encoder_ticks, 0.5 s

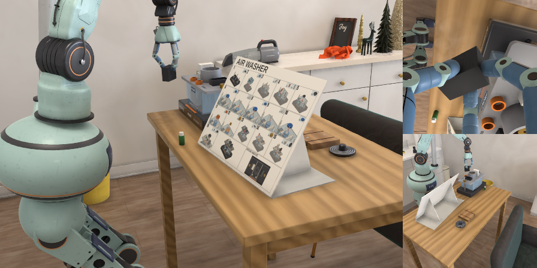R joints -41 16 107 -7 51 61, 337 296 195, 0 1 -100, 96 -28 0, 30, tips 0 -22 146, 19 11 145, -21 13 146. Torso joints 259. Base. Camera -34 -1283 496, 28 90 -34, 95 -31 -4
1584,2227,3263,1968,2624,2744,30,0,-22,146,19,11,145,-21,13,146,259,0,0,2048

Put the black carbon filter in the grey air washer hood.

1704,2184,3178,1991,2744,2845,15,0,-13,143,11,6,141,-10,5,142,259,0,0,2048
